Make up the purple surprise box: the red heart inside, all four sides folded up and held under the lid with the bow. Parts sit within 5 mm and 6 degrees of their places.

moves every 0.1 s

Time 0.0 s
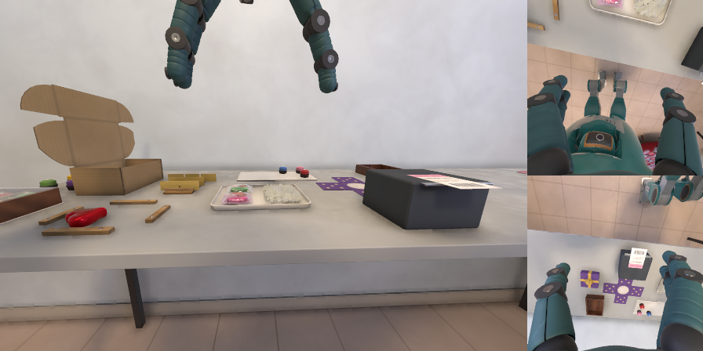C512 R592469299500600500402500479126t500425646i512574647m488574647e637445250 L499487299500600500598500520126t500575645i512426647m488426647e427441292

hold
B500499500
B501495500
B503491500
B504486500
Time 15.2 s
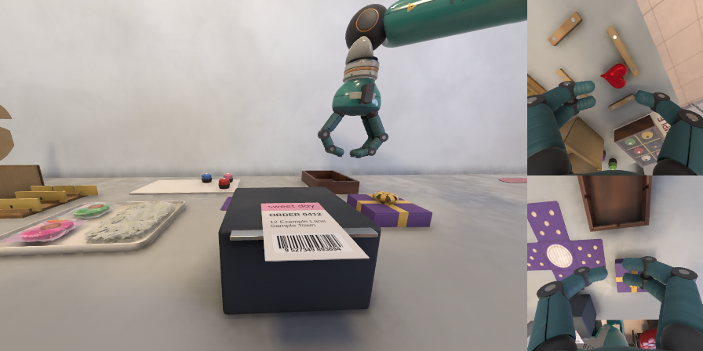C512 R548508343495600500600505499018t500482630i512517630m488517630e612450301 L368516284500600500443500418051t500535632i512467633m488467633e368445211

L503513501
L503521501500501500500
L503525501
L502524501
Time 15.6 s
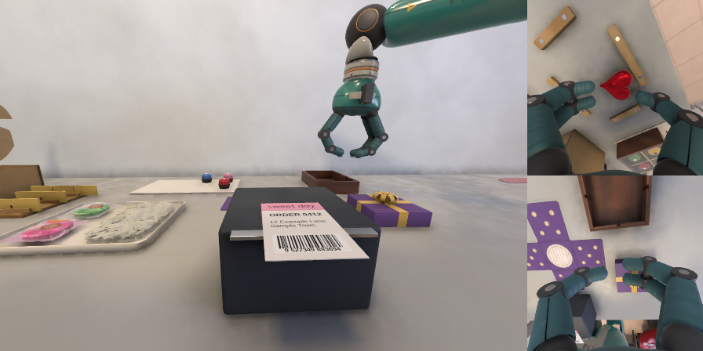C512 R548508343495600500600505499018t500482630i512517630m488517630e612450301 L369526284500600500442500418051t500535632i512467633m488467633e367446213

L501520500
L500513500
L500507500
hold
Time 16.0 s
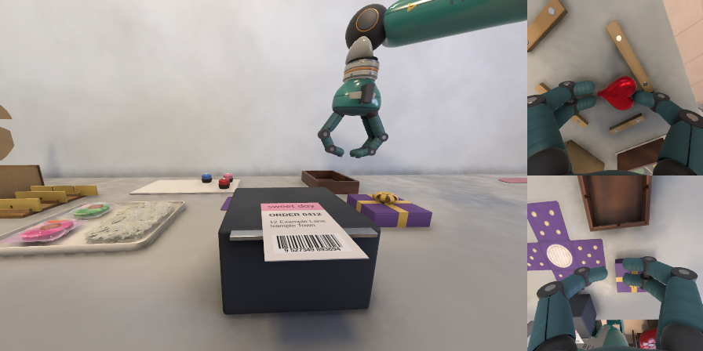C512 R548508343495600500600505499018t500482630i512517630m488517630e612450301 L369530284500600500442500418050t500534631i512467633m488467633e367447215

hold
L501502501t500497499i500504498m500504498
Lt500489498i500512498m500512498
L501501501
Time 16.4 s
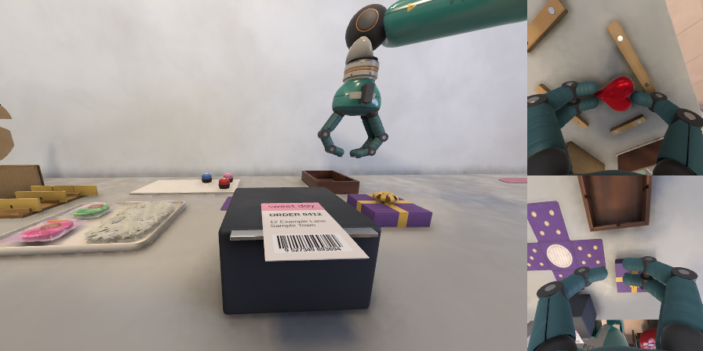C512 R548508343495600500600505499018t500482630i512517630m488517630e612450301 L369531284500600499442500418038t500528630i512473631m488473631e367447215

Lt500492499i500506499m500506499
Lt500499499i500501499m500500499
Lt500497499i500502499m500501499
L500499500
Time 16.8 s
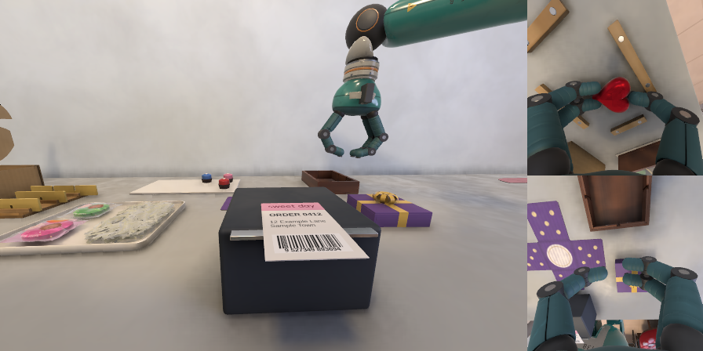C512 R548508343495600500600505499018t500482630i512517630m488517630e612450301 L369531285500600500442500418034t500526630i512474631m488475631e367447215

L500497500t500497499i500503499
L502495501
L508491503500501500500
L515487506500503500500
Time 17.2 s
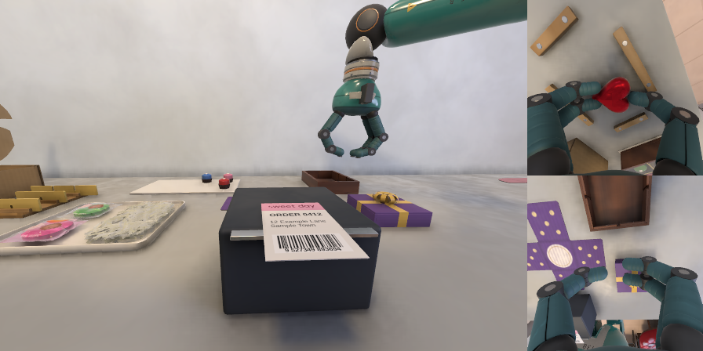C512 R548508343495600500600505499018t500482630i512517630m488517630e612450301 L372528285500600500441500419034t500526630i512474631m488475631e367447215

L525484510500507500500
L534484513500512500500
L540487515500518500500
L544490517500523500500
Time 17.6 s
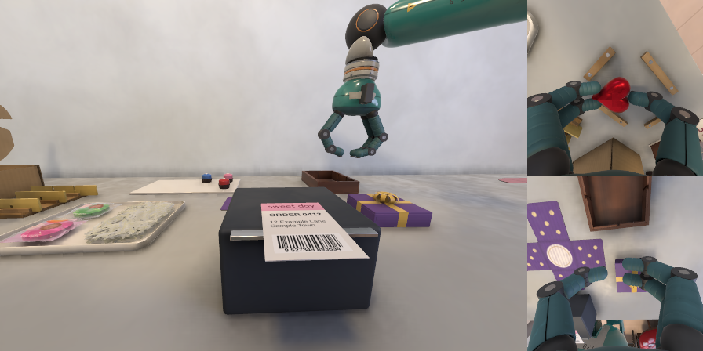C512 R548508343495600500600505499018t500482630i512517630m488517630e612450301 L387521292500600500425500434034t500526630i512475631m488475631e367446221

L546491518500525500500
L546493518500526500500
L546494517500525500500e507498535
L546495517500524500500
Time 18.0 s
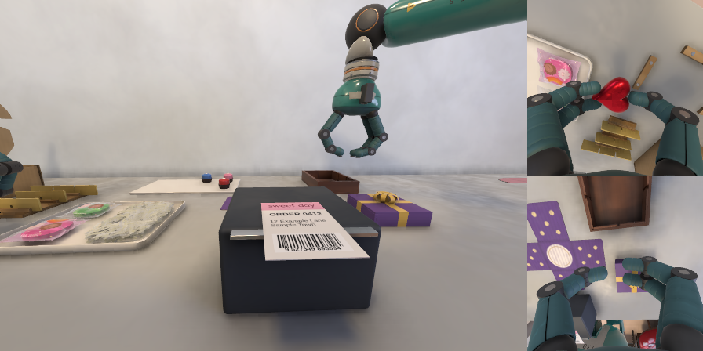C512 R548508343495600500600505499018t500482630i512517630m488517630e612450301 L407518299499600500406499467034t500526630i512475631m488475631e369447235

L546495517500523500500
L545497517500522499500
L544497518500521499500
L545497518500521500500e520498539
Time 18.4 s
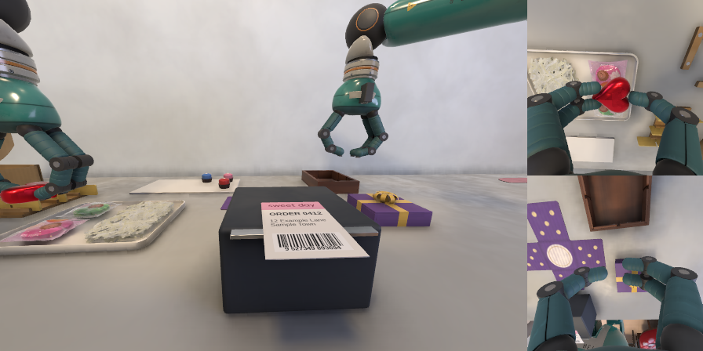C512 R548508343495600500600505499018t500482630i512517630m488517630e612449301 L427517307500600500400500500034t500526630i512475631m488475631e375447252

L546498517501521500500
L546499517501521500500
L545499518500521500500
L545499518500522500500
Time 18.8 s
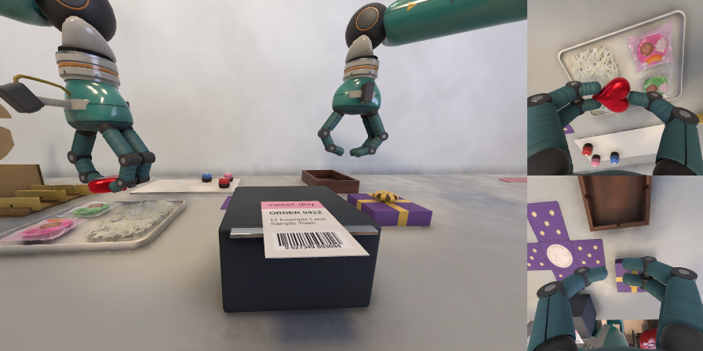C512 R548508343495600500600505499018t500482630i512517630m488517630e612449301 L447516315499600500405499532034t500526630i512475631m488475631e386447270

L546499517500522499500e534500533
L545499517500521499500
L545500517501521500500
L544501517501522500500
